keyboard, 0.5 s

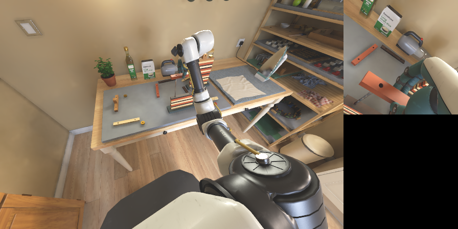R 67 357 585, -1 100 2, -33 -3 94, 17, tips 15 31 124, 24 63 125, 6 63 125, -10 43 56, -22 42 51. Base. Head -29 49. Camera 666, 1 78 63, 100 -2 0

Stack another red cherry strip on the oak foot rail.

> f9 x15
